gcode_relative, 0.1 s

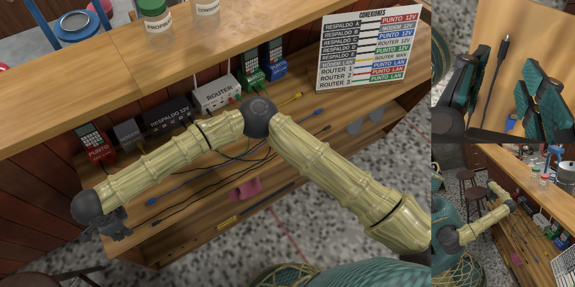R 645 338 58, 0 0 -100, 99 -12 0, 42. Base. Camera 293 189 958, 40 -26 -88, -59 -81 -3

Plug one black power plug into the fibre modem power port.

G91 G1 X-0.9 Y0.4 Z-6.2 A0.0 B0.0 C0.0 S20.5
